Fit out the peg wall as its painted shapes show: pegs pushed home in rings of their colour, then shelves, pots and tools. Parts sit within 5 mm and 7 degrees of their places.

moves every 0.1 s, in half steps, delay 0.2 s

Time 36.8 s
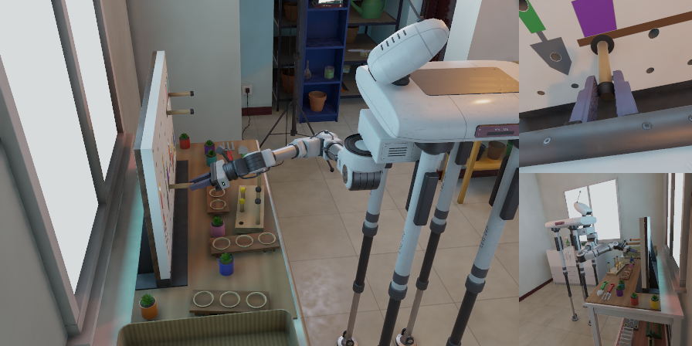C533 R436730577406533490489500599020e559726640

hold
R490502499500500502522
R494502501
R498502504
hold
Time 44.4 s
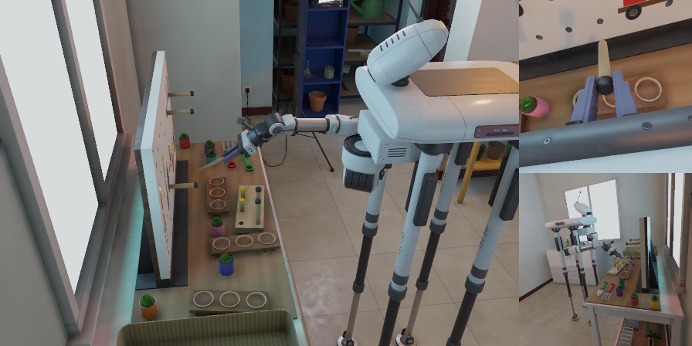C533 R460731621415552491489500599019e597714642

R447500494496500537500
R451500492498500532500
R459500495497500527500
R471498495496502519500
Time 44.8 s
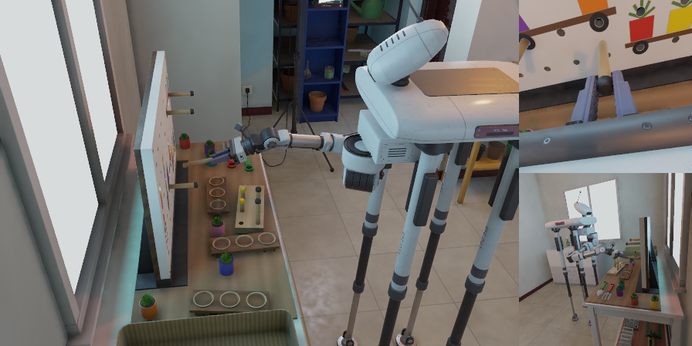C533 R448731619404527489489500599019e592733639

R484498498497502512500
R492500499
hold
R500500500
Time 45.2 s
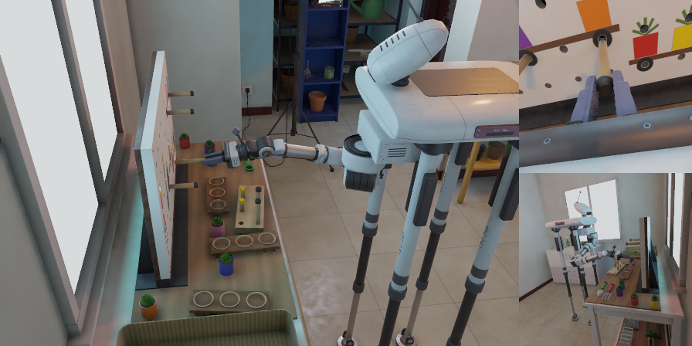C533 R444731619402517490489500599019e588741636

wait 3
R496498500
R492496499
R490496499
R490496499
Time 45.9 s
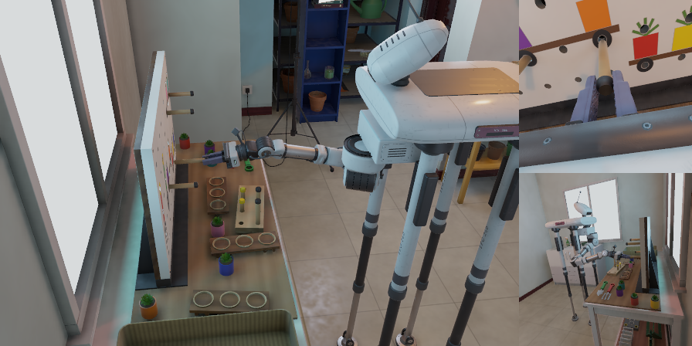C533 R443730619402518490489500599019e587741636

R492498499
R492500499
R492500499
R490502499
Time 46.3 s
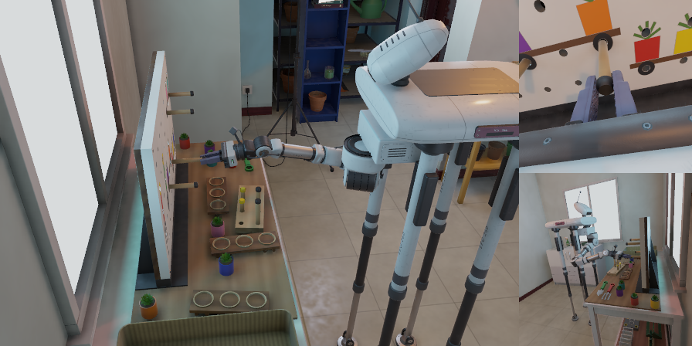C533 R441730619402518490489500599019e585741636

R488502499
R484500498e484494502
R471500495
R459502493
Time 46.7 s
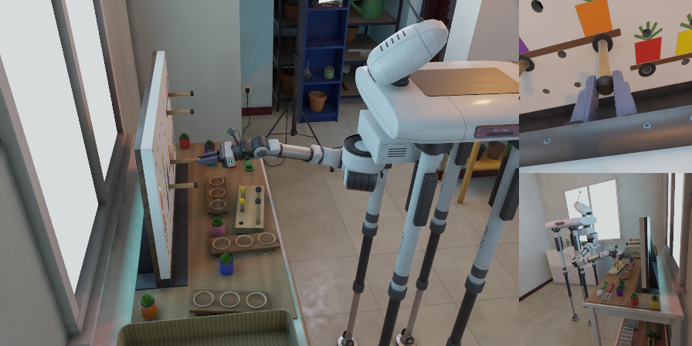C533 R439730619402518489489500599019e583741636

R459504493
R463502492
R475502495
hold
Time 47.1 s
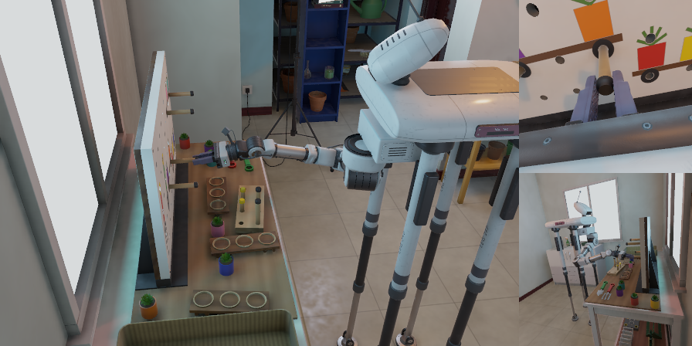C533 R433730618402518490490500599020e576741636

hold
R494502499500500502523
R498504500
R500502500
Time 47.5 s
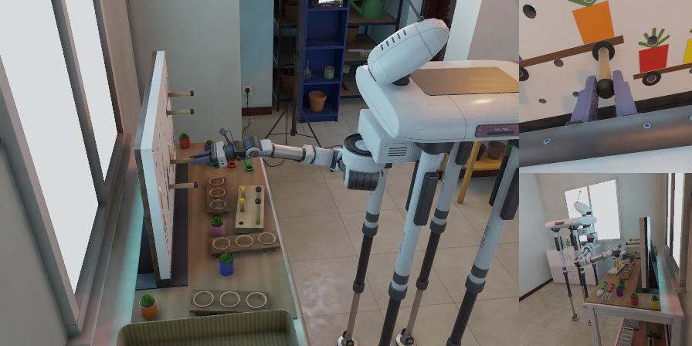C533 R432730618402517490490500599019e576742636

R500502500
hold
hold
hold
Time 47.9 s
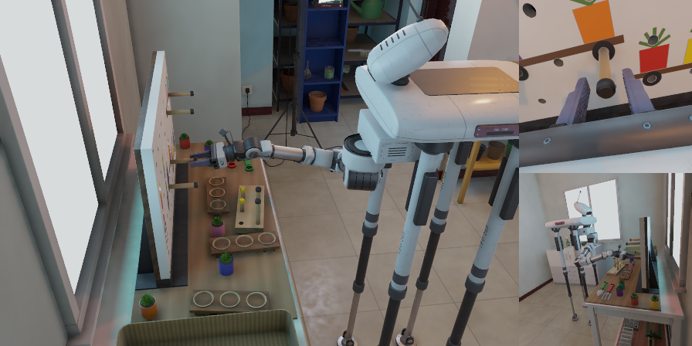C533 R432730618402517490490500599042e576742636

hold
R510498503
R525498503500500498500
R539498503501500492500
R544498501502498486500e538456518
R546498496503498475500e531434524
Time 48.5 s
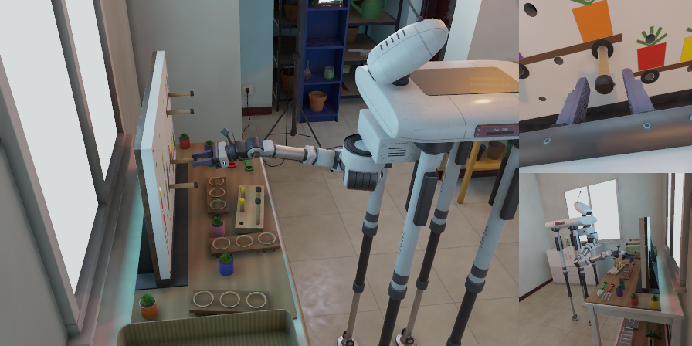C533 R436730618402518490490500599042e581741636

R543498491504500467500e519422526
R542498483504500463500
R542498481504500463500
R542496479504500463500
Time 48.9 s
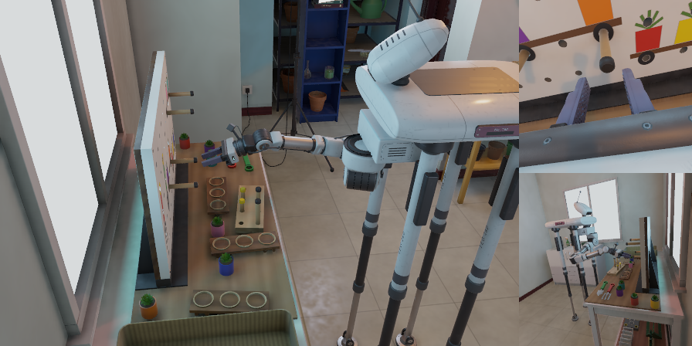C533 R446729617408537490489500599042e586725642

R542496477504500463500
R544494477506500463500
R544496477506500463500
R543496475504500463500
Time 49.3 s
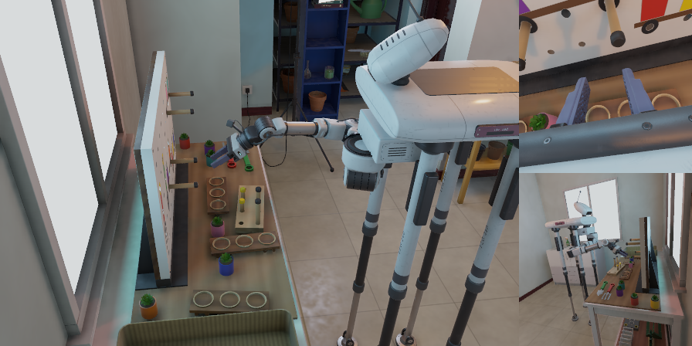C533 R455729612421561492490500599042e585708644

R543498473504498463500
R543498475504498463500
R543500475503500461500
R543500475504500463500
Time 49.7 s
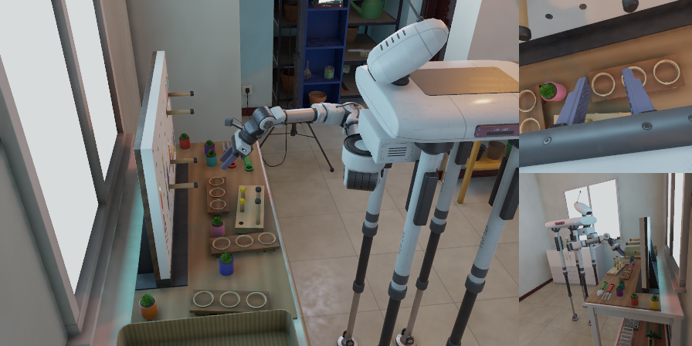C533 R464728606441580494489500599042e580693644

R541500475504500463500
R543504475504500463500
R543506475506500463500
R543508475506500463500
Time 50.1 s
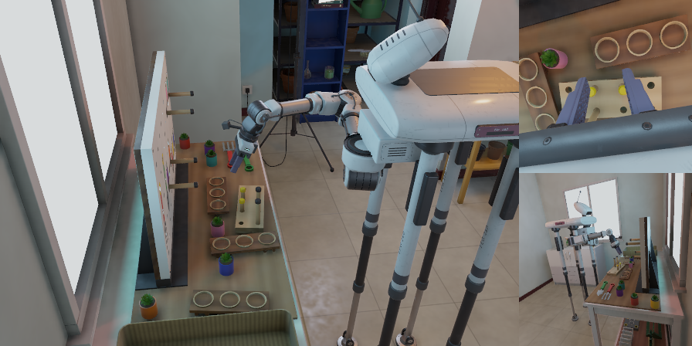C533 R474728601465594496489500599042e573682643

R542508477504500463500
R540512477504500463500
R540514477504500463500
R538514479504500463500
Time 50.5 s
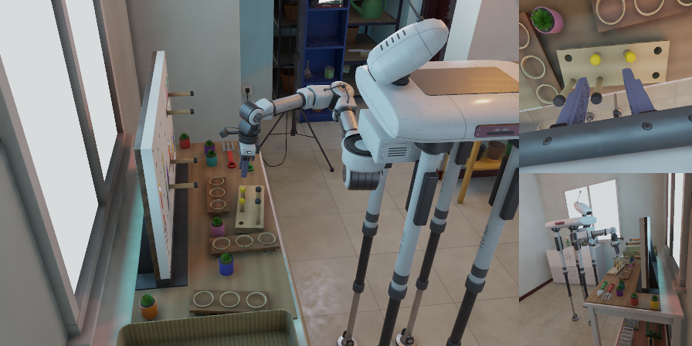C533 R483730595492600499489500599042e565674640

R534514482504500463500
R527514487504500467500
R519512492503500473500
R513508494502500482500
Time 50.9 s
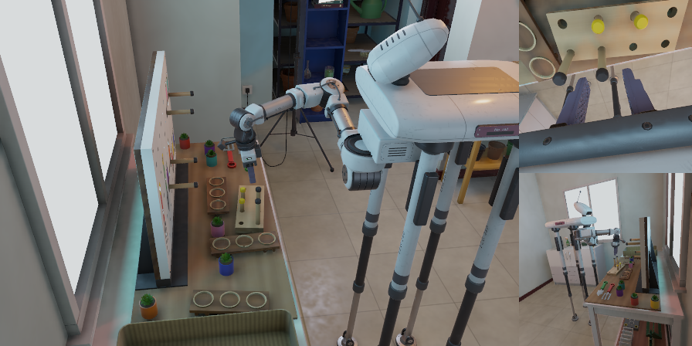C533 R491733591519598502489500599042e555671637

R508504497503500488500
R502502500501500494500
hold
hold
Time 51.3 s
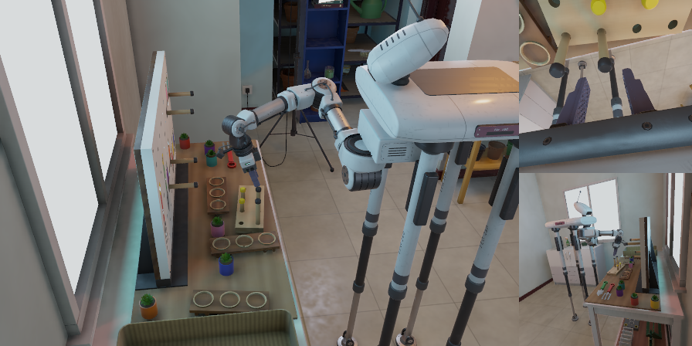C533 R493735590532595504489500599042e550671635

R502510500
R504522500
R506540501
R506550503
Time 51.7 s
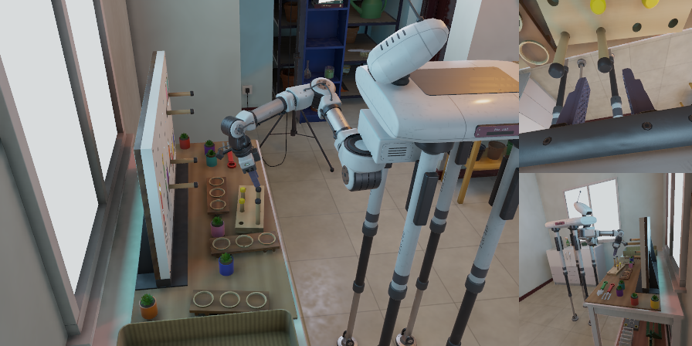C533 R494736590532595503489500599042e550672636

R506544501
R504530502500500500460
R502516500500500500460
R500506500500500500460
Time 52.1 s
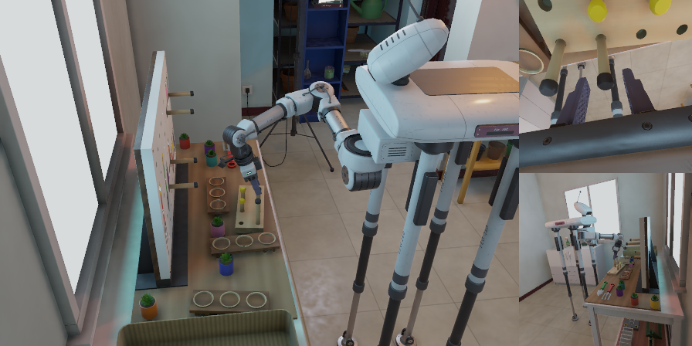C533 R495745590532595503489500599042e550676637

R500502500
R500500500500500500460
hold
hold
